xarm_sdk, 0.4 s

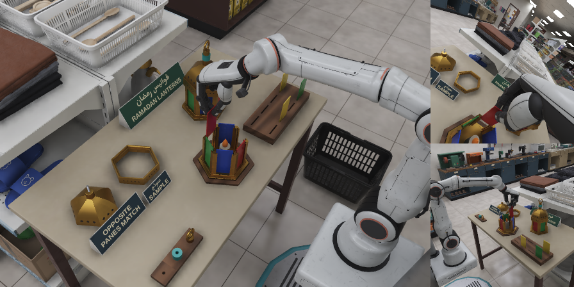R 613 2 221, 5 1 -100, 100 5 5, 0, tips 21 56 176, 33 77 178, 9 76 178, -14 60 80, -31 59 72. Base. Camera 155 743 1059, 34 -57 -75, -83 -56 5
arm.set_servo_cartesian([613.3, 2.3, 220.7, 176.9, -0.1, 92.6])
arm.set_gripper_position(0)
arm.move_thumb(21.5, 56.4, 176.1)
arm.move_index(33.3, 76.8, 177.8)
arm.move_middle(9.1, 75.7, 177.9)
arm.move_ring(-14.4, 60.2, 79.9)
arm.move_little(-30.9, 59.1, 72.4)
base.move(0.0, 0.0, 0.0)

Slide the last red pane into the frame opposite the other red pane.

arm.set_servo_cartesian([613.3, 2.7, 211.9, 176.8, -0.2, 92.6])
arm.move_thumb(22.3, 65.8, 173.4)
arm.move_index(32.5, 72.7, 175.8)
arm.move_middle(8.6, 70.2, 175.3)
arm.move_ring(-14.8, 60.6, 79.6)
arm.move_little(-30.2, 59.1, 72.4)
base.move(-0.1, 0.0, 0.0)
